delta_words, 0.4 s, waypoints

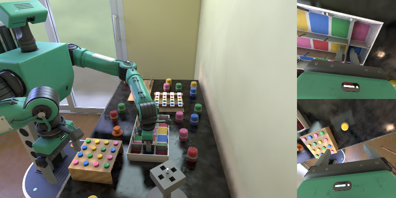R -266 445 387, 0 100 0, -28 0 -96, 110. L -20 653 650, 1 100 0, -10 0 -99, 23. Base. Camera 684, -2 51 86, 100 4 0

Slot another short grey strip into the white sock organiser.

R left 2 up 1 away 1 tipaway 0 L left 2 up 39 away 5 tipaway 0 B500500500
